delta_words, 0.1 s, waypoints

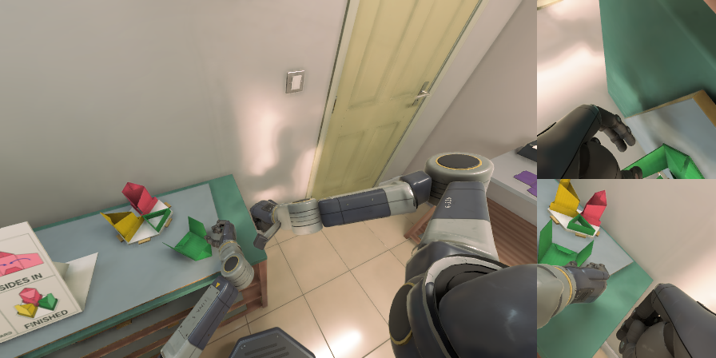R -29 529 319, -11 99 7, -66 -12 74, 0, tips 21 44 81, 17 48 125, 6 44 74, -10 40 66, -22 39 59. L -208 612 343, -88 32 36, -44 -24 -86, 26, tips 15 -26 125, 23 -67 125, 6 -67 125, -10 -40 66, -21 -39 60. Base. Camera 674, 0 70 72, 100 0 0

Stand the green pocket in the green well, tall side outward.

R away 1 tipaway 0t500500500i500500500m500500500r500500501l500500500 L left 19 down 7 away 11 tipnear 2 tipleft 1 close 4t500497499i500500500m500501500r500500500l501500499 B500500500
